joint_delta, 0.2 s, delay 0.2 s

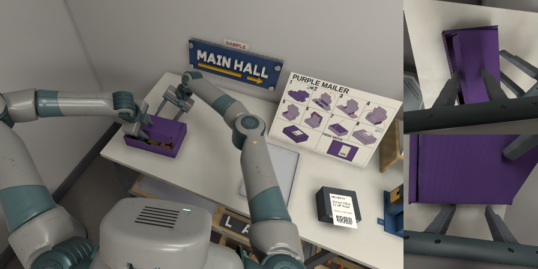R joints 88 -2 -92 42 116 -69 51, 749 151 44, -7 52 -85, 24 84 49, 70. L joints 119 42 -120 118 85 -61 -27, 621 196 113, 35 -8 -93, 91 -21 36, 51. Torso joints 647. Base. Camera -9 -68 924, 61 4 -79, 7 -100 1

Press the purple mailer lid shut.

R500499500498501499499500 L481479501453579473441496 B500500500
